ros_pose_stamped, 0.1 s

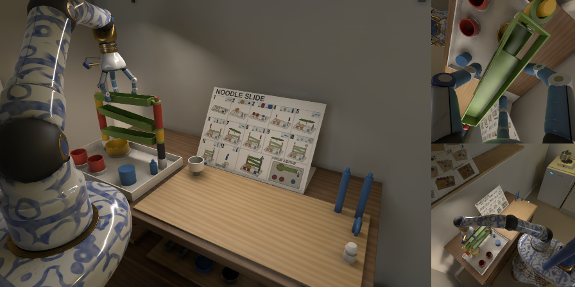R 545 324 257, 1 -10 -99, 100 -1 1, 83, tips 0 -51 147, 43 25 146, -42 25 146. Base. Camera -151 -484 554, 78 45 -44, 50 -87 0
pose: {position: {x: 0.5449, y: 0.3245, z: 0.2566}, orientation: {x: 0.710, y: 0.703, z: -0.033, w: 0.039}}
gripper: {position: 0.0834}
thumb: {thumb_x: 0.0000, thumb_y: -0.0509, thumb_z: 0.1469}
index: {index_x: 0.0426, index_y: 0.0247, index_z: 0.1463}
middle: {middle_x: -0.0424, middle_y: 0.0246, middle_z: 0.1465}
base: {forward: 0.0000, left: 0.0000, turn_left: 0.000}

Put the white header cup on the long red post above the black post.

pose: {position: {x: 0.5450, y: 0.3247, z: 0.2673}, orientation: {x: 0.710, y: 0.703, z: -0.033, w: 0.039}}
gripper: {position: 0.0853}
thumb: {thumb_x: 0.0000, thumb_y: -0.0509, thumb_z: 0.1468}
index: {index_x: 0.0437, index_y: 0.0252, index_z: 0.1462}
middle: {middle_x: -0.0435, middle_y: 0.0250, middle_z: 0.1464}
base: {forward: 0.0001, left: 0.0002, turn_left: 0.000}
